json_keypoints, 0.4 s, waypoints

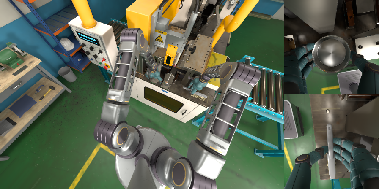R 831 -178 75, 7 7 -99, 100 -1 7, 16, tips 0 -27 231, 37 16 234, 0 18 234, -37 27 234. L 803 268 42, 29 -5 -96, -19 -98 0, 137, tips 0 85 231, 37 -77 234, 0 -81 234, -37 -67 234. Camera 38 31 1125, 40 22 -89, 47 -88 0
{"right": {"points": [822.4, -186.7, 194.4, 812.8, -177.7, 73.8, 848.8, -178.2, 76.3], "thumb": [0.0, -26.6, 231.3], "index": [36.8, 16.3, 234.3], "middle": [0.0, 17.8, 234.4], "ring": [-36.8, 26.6, 234.4]}, "left": {"points": [768.4, 274.2, 156.6, 788.7, 190.8, 41.7, 818.0, 345.1, 42.2], "thumb": [0.0, 84.8, 231.2], "index": [36.8, -76.9, 234.3], "middle": [0.0, -80.6, 234.2], "ring": [-36.8, -67.3, 234.3]}}

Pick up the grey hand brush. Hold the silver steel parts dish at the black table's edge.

{"right": {"points": [820.6, -187.4, 212.5, 818.5, -178.4, 92.4, 839.8, -178.7, 93.8], "thumb": [0.0, -6.8, 223.7], "index": [36.9, 6.5, 230.5], "middle": [0.0, 6.2, 230.4], "ring": [-36.9, 16.2, 231.3]}, "left": {"points": [736.6, 275.3, 188.4, 758.4, 199.1, 73.7, 783.9, 338.8, 73.6], "thumb": [0.0, 60.2, 231.3], "index": [36.9, -63.6, 234.3], "middle": [0.0, -66.7, 234.3], "ring": [-36.9, -54.5, 233.4]}}
